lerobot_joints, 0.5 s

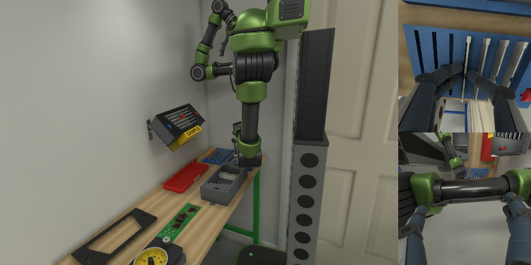R joints 2 80 130 1 111 -1, 253 -230 1513, 0 0 -100, 100 0 0, 126, tips 0 -75 146, 12 74 147, -12 74 147. L joints -72 9 91 18 -64 152, 212 -264 881, 0 0 -100, -12 -99 0, 7, tips 0 13 146, 12 -12 147, -12 -11 146. Torso joints 708. Base. Camera -54 969 1471, 40 -86 -31, -92 -40 -7
{"right_j1.pos": 1.8, "right_j2.pos": 79.7, "right_j3.pos": 129.8, "right_j4.pos": 1.3, "right_j5.pos": 110.6, "right_j6.pos": -1.0, "right_grip.pos": 100, "right_thumb_x.pos": 0.0, "right_thumb_y.pos": -74.9, "right_thumb_z.pos": 145.6, "right_index_x.pos": 11.5, "right_index_y.pos": 73.6, "right_index_z.pos": 146.7, "right_middle_x.pos": -11.5, "right_middle_y.pos": 73.6, "right_middle_z.pos": 146.7, "left_j1.pos": -71.6, "left_j2.pos": 8.6, "left_j3.pos": 91.0, "left_j4.pos": 17.7, "left_j5.pos": -63.7, "left_j6.pos": 152.1, "left_grip.pos": 6, "left_thumb_x.pos": 0.0, "left_thumb_y.pos": 12.6, "left_thumb_z.pos": 145.6, "left_index_x.pos": 11.5, "left_index_y.pos": -11.9, "left_index_z.pos": 147.0, "left_middle_x.pos": -11.5, "left_middle_y.pos": -11.3, "left_middle_z.pos": 146.2, "t1.pos": 708.5, "forward.pos": 0.0, "left.pos": 0.0, "turn_left.pos": 0.0}

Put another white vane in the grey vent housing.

{"right_j1.pos": 1.9, "right_j2.pos": 79.7, "right_j3.pos": 129.8, "right_j4.pos": 1.3, "right_j5.pos": 110.6, "right_j6.pos": -1.0, "right_grip.pos": 100, "right_thumb_x.pos": 0.0, "right_thumb_y.pos": -74.8, "right_thumb_z.pos": 145.6, "right_index_x.pos": 11.5, "right_index_y.pos": 73.6, "right_index_z.pos": 146.8, "right_middle_x.pos": -11.5, "right_middle_y.pos": 73.6, "right_middle_z.pos": 146.8, "left_j1.pos": -71.6, "left_j2.pos": 8.6, "left_j3.pos": 90.9, "left_j4.pos": 17.8, "left_j5.pos": -63.5, "left_j6.pos": 152.0, "left_grip.pos": 0, "left_thumb_x.pos": 0.0, "left_thumb_y.pos": 7.1, "left_thumb_z.pos": 145.6, "left_index_x.pos": 11.5, "left_index_y.pos": -6.4, "left_index_z.pos": 147.0, "left_middle_x.pos": -11.5, "left_middle_y.pos": -6.7, "left_middle_z.pos": 146.8, "t1.pos": 708.5, "forward.pos": 0.0, "left.pos": 0.0, "turn_left.pos": 0.0}
